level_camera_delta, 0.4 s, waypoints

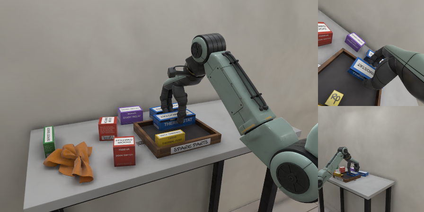R 54 289 711, -1 100 3, -43 -3 90, 61, tips 20 15 149, 31 95 150, 8 95 150, -13 49 78. Camera 339, 0 35 94, 100 -1 0

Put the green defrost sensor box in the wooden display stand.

R499495499500497500499t499501500i500500500m500501500r500500502
